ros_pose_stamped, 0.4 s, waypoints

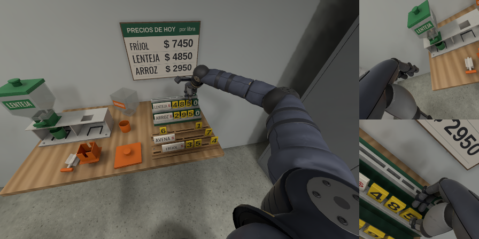R 672 -434 928, 2 -1 -100, 96 -29 3, 17, tips 15 31 125, 24 63 125, 6 63 125, -10 41 64, -22 40 57. L 498 354 1146, 0 0 -100, -100 0 0, 96, tips 15 12 123, 21 -106 124, 4 -106 125, -13 -107 122, -28 -104 102. Base. Head -31 41. Camera 123 -43 1347, 65 -39 -65, -51 -86 0
right_pose: {position: {x: 0.6718, y: -0.4339, z: 0.9276}, orientation: {x: 0.804, y: 0.594, z: 0.006, w: 0.012}}
right_gripper: {position: 0.0169}
right_thumb: {thumb_x: 0.0150, thumb_y: 0.0308, thumb_z: 0.1246}
right_index: {index_x: 0.0237, index_y: 0.0625, index_z: 0.1250}
right_middle: {middle_x: 0.0061, middle_y: 0.0629, middle_z: 0.1254}
right_ring: {ring_x: -0.0102, ring_y: 0.0412, ring_z: 0.0642}
right_little: {little_x: -0.0219, little_y: 0.0398, little_z: 0.0572}
left_pose: {position: {x: 0.4981, y: 0.3536, z: 1.1460}, orientation: {x: 0.707, y: -0.707, z: 0.000, w: 0.000}}
left_gripper: {position: 0.0960}
left_thumb: {thumb_x: 0.0150, thumb_y: 0.0120, thumb_z: 0.1231}
left_index: {index_x: 0.0211, index_y: -0.1056, index_z: 0.1242}
left_middle: {middle_x: 0.0040, middle_y: -0.1062, middle_z: 0.1253}
left_ring: {ring_x: -0.0126, ring_y: -0.1069, ring_z: 0.1215}
left_little: {little_x: -0.0281, little_y: -0.1044, little_z: 0.1022}
base: {forward: 0.0000, left: 0.0000, turn_left: 0.000}
head: {pan: -0.537, tilt: 0.713}

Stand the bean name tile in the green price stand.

right_pose: {position: {x: 0.6219, y: -0.3809, z: 0.9476}, orientation: {x: 0.805, y: 0.593, z: 0.007, w: 0.011}}
right_gripper: {position: 0.0174}
right_thumb: {thumb_x: 0.0151, thumb_y: 0.0306, thumb_z: 0.1246}
right_index: {index_x: 0.0237, index_y: 0.0623, index_z: 0.1250}
right_middle: {middle_x: 0.0070, middle_y: 0.0635, middle_z: 0.1254}
right_ring: {ring_x: -0.0102, ring_y: 0.0404, ring_z: 0.0656}
right_little: {little_x: -0.0219, little_y: 0.0398, little_z: 0.0592}
left_pose: {position: {x: 0.4974, y: 0.3547, z: 1.1452}, orientation: {x: 0.707, y: -0.707, z: 0.000, w: 0.000}}
base: {forward: -0.0002, left: 0.0000, turn_left: -0.001}
